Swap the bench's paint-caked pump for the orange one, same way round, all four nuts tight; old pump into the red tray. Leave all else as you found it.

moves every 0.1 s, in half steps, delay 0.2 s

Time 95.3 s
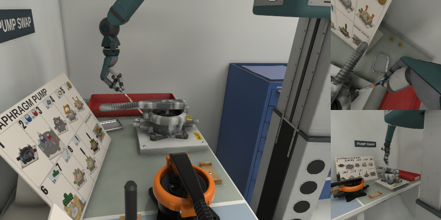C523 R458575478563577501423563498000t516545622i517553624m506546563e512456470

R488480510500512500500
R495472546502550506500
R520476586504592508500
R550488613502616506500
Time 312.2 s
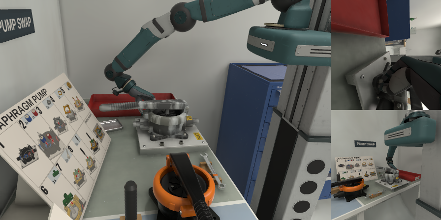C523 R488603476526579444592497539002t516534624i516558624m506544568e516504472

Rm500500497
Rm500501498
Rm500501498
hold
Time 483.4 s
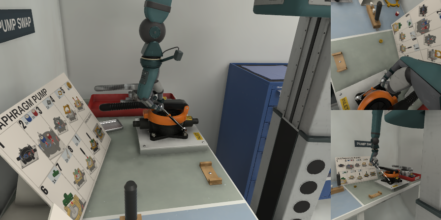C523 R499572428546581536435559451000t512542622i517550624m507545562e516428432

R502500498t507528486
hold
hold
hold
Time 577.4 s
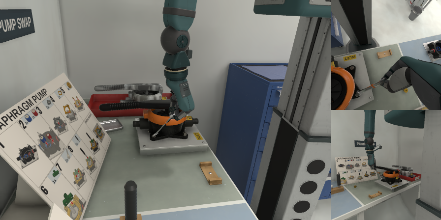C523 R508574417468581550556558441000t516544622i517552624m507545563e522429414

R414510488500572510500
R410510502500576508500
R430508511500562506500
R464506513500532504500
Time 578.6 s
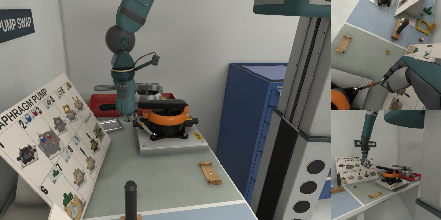C523 R480576415516578560486562423000t516543622i517552624m507545563e515442423

hold
hold
R484508518500520500500
R467508533502540500500
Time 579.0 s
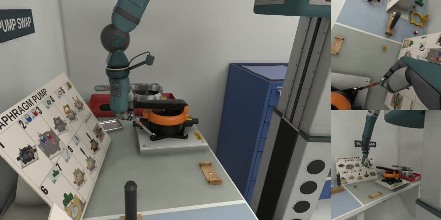C523 R476576417523578558476562426000t516543622i517552624m507545563e514443425

R461508545502550500500
R467510545502546500500
R481510530502530500500
hold
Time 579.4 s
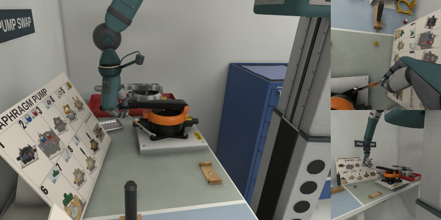C523 R470576423538578550457563435000t515543622i517552624m507545563e513447429

hold
R502508508500500500500
R500506512500504500500
R492506526500520500500
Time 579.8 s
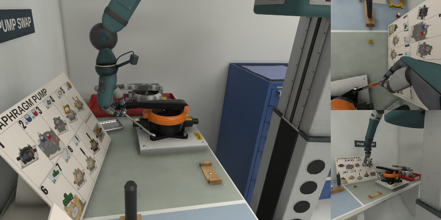C523 R469576424542578547451563440000t515543622i517551624m507545563e512449432

R483508542502538500500
R479510554502548500500
R481512554502546498500
R491510538502530498500
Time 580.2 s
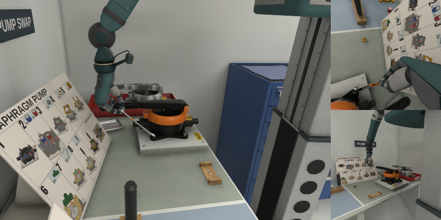C523 R467576428548578541443563447000t515543622i517551624m507545563e511449435

hold
R506508508
R508506506500500500500
hold
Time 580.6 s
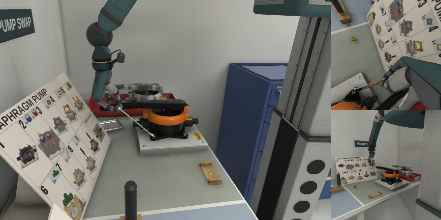C523 R464576434556577530433564461000t515543622i517551624m507545563e511452440

hold
R501508534502526498500
R499506556502546500500
R503508550502538500500t505528485i505475486
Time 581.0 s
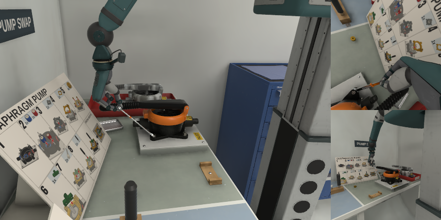C523 R464576434556578529432563462000t515543622i517551624m507545563e511451440

R506508526
hold
Rt504527486i505474485
R508508506500498498500
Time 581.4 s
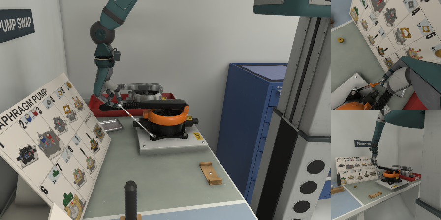C523 R463576441560578517425563477000t515543622i517551624m507545563e510450445

R508508496500490496500
R508508486500482496500
R508504488500486498500
R504500494500494498500
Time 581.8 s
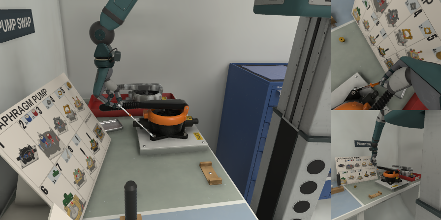C523 R463576440560578519426563475000t515543622i517551624m507545563e510451445

R496490496
R490482492
R486482492
hold
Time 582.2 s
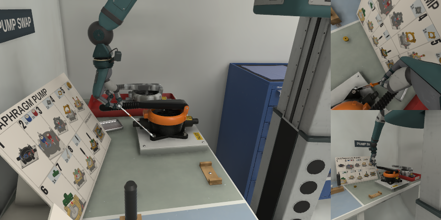C523 R463576439560577523429564471000t515543622i517552624m507545563e510451444

hold
hold
R502500502
hold
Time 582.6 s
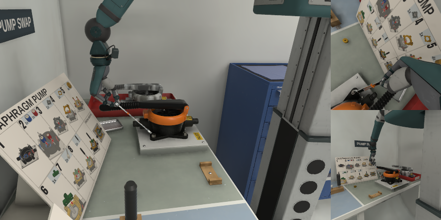C523 R461574438560577523429564471000t515543622i517552624m507545563e510451443

R511494466500476502500
R534486409498434506500
R568482375498402508500
R594488380498392506500
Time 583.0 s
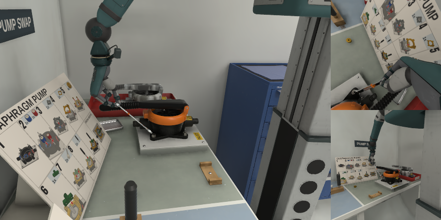C523 R463573433556578529432563462000t515543622i517552624m507545563e511450442

R612496408500392502500
R625500438500392498500
R637498466500390498500
R640498494500390498500
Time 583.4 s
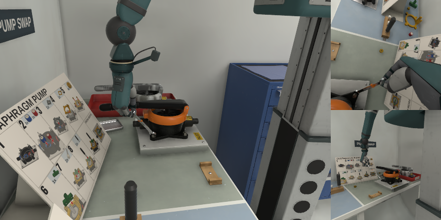C523 R481571412517580557476560424000t515543622i517552624m507545563e516437423

R638500522500392500500
R629502550500392498500
R593502550502416498500
R547500529500456498500
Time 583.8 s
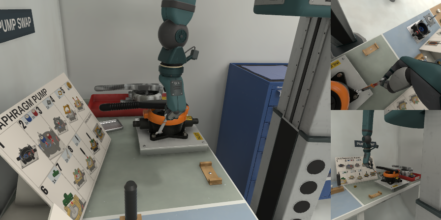C523 R508571412471580553537560429000t515543622i517552624m507545563e524426412

hold
hold
R498500500
R502500502500500500500
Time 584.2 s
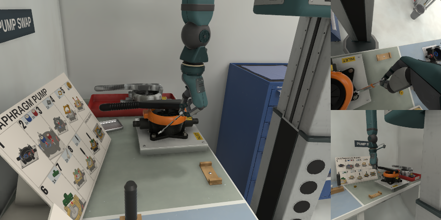C523 R516571417458580543556560443000t515543622i517552624m507545563e525424412

hold
hold
hold
hold
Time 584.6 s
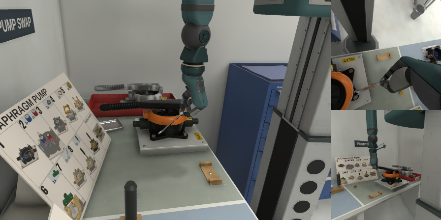C523 R517571417458580543556560443000t515543622i517552624m507545563e525424412

hold
R470500481500526500500
R435500463500554500500
R415502457500568500500
R409502466500570500500t503527487
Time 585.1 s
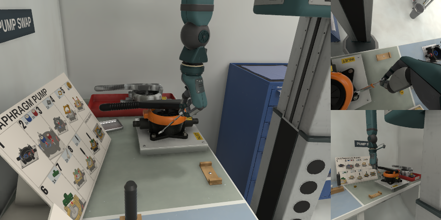C523 R515571416460580545552560440000t515543622i517552624m507545563e525424412

R394502476500584500500
R384502494500592500500
R418506513500566502500
R468510525
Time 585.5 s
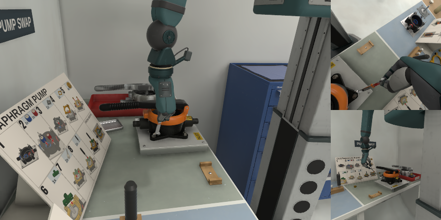C523 R497572409489580559515560422000t515543623i517552624m507545563e522430414

R498514524
R502516518
R506512510500494502500
R508506502500490500500
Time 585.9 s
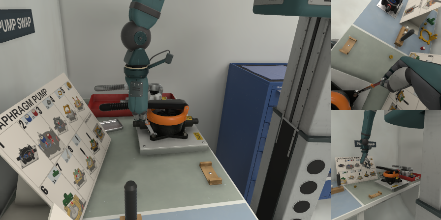C523 R487574413507580560491560421000t515544623i517552624m507545563e518435419

R508502504500494500500
R500502506500504500500
R488502508500514500500
R476504512500522498500
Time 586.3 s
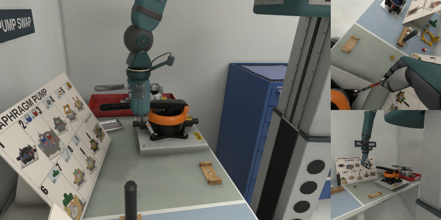C523 R488575413504580560494560420000t515544623i517552624m507545563e518435419

R470506515500528498500
R466504521500536500500
R460504527500544500500
R451504537500552500500
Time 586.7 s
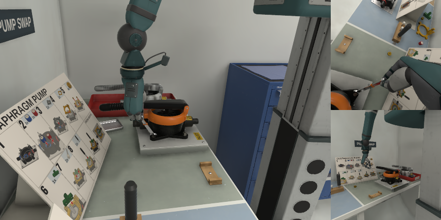C523 R483575415512580559483560422000t514543623i517552624m507545563e516437422

R445506545500556500500
R449508549500554500500t505528485
R467508539500536500500
hold
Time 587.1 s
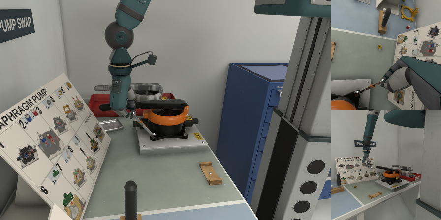C523 R476574419532580551457560432000t514542623i517551624m507545563e514441427

hold
hold
R481508532500524500500
R471508551500542500500
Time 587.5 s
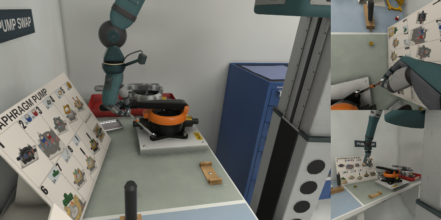C523 R473575422539580545447560440000t514542623i518551624m507545563e513443431

R475508546500534498500
R488508528500514498500
hold
hold
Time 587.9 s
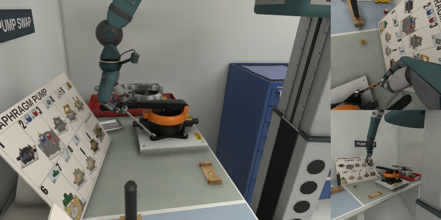C523 R469574427547580537436560451000t514542623i518551624m507545563e512444435

R487508536500524498500
R479508556500544498500
R483510550500534498500
R497508530500514500500
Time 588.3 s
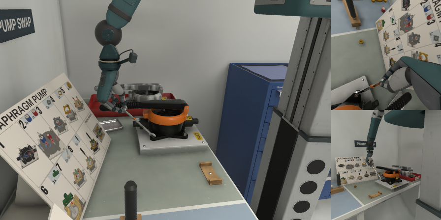C523 R468575428549580534433560456000t514542623i518551624m507545563e512445436

hold
hold
R493510540500524496500
R491510560500542496500
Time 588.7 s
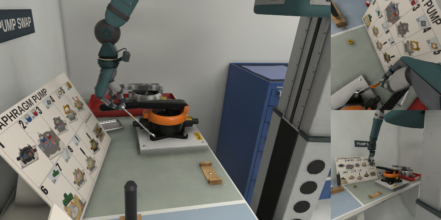C523 R466574432553581525427559466000t514542623i518551624m507545563e511445440

R495510554500534498500
R501510532500514498500
hold
hold
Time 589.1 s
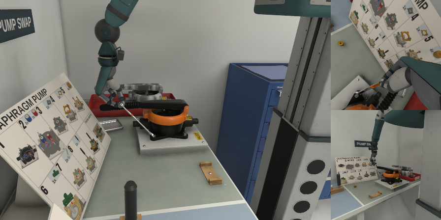C523 R465575438557581514422559481000t514542623i518550624m507545563e511445444

R506508500500484498500
R508506486500472498500
R508504486500476498500
R504498492
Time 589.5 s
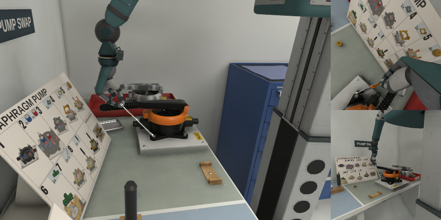C523 R465575437557581516422559479000t514542623i518551624m507545563e511446444

R498488494
R490480492
R486482492
hold
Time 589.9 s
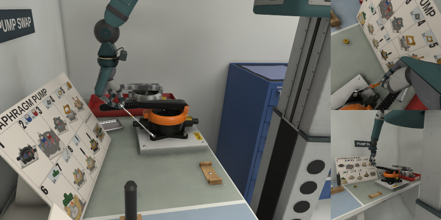C523 R465574436556580521425560471000t514542623i517551624m507545563e511445442

hold
R500500500500500498500
hold
R500500502
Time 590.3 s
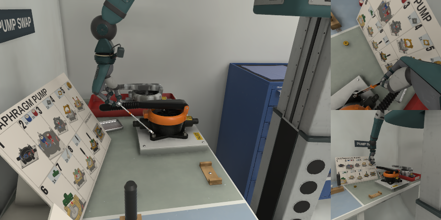C523 R464572434556580522425560471000t514543623i517551624m507545563e511445441

R500496500
R500474494
R500448486
R502418478
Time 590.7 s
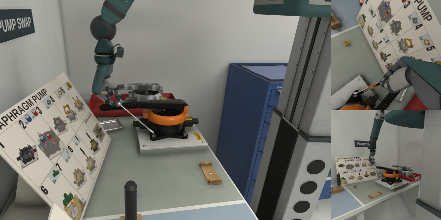C523 R464572435556580522426560471000t514543623i517551624m507545563e511445441

R502398474
R498386486500506500500
R492394508500512498500t504527486
R485424560500524498500
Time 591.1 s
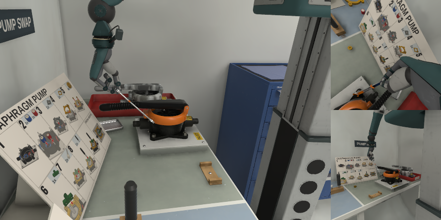C523 R464557431556580522425560471000t514543623i517551624m507545563e513432439

R476456608500536498500
R474482638500542498500
R476496642500542498500
R480502642500542498500
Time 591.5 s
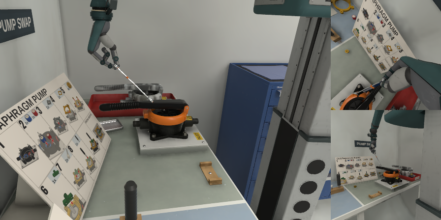C523 R462541437558580515422560481000t514543623i517551624m507545563e516420446

R487502644500544500500
R491502644500544500500
R494510640500542500500
R498536622500538500500
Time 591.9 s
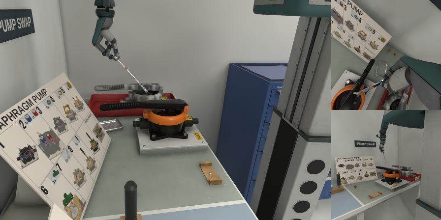C523 R457540470560580493421561509000t514543623i517551624m507545563e516424464

R500566596500532500500
R501594548500518500500
R502608508
R506604482
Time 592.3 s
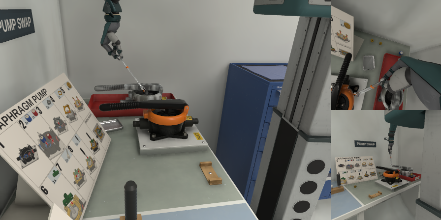C523 R456547495556579477427561530000t514543623i517551624m507545563e516435478

R508588474
R510558478500500502500
R510532484
R506514492
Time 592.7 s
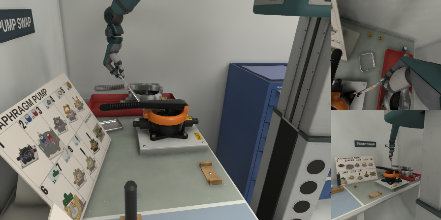C523 R457567494556579475428561532000t514543623i517551624m507545563e515452479

hold
hold
hold
R514502498500502502500t505526487i506473484
